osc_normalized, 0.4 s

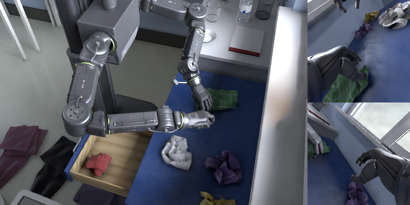R 545 -291 260, 39 27 -88, 73 50 47, 36, tips 13 15 104, 20 63 105, 5 64 105, -8 34 55, -18 33 50. L 501 -125 139, 16 -14 -98, -75 63 -21, 36, tips 13 -15 104, 17 -64 105, 3 -63 105, -11 -63 102, -23 -65 92. Base. Camera 606 -992 1217, -23 60 -77, 95 32 -3

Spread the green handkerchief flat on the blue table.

[0.000, 0.000, 0.000, 0.000, 0.000, 0.000, 0.11, 0.000, 0.000, 0.000, 0.000, 0.000, 0.000, 0.000, 0.000, 0.000, 0.000, 0.000, 0.000, 0.000, 0.000, 0.000, -0.012, 0.032, 0.280, 0.069, 0.085, 0.063, 0.11, 0.000, 0.000, 0.000, 0.000, 0.000, 0.000, 0.000, 0.000, 0.000, 0.000, 0.000, 0.000, 0.000, 0.000, 0.000, 0.000, 0.000, 0.000]
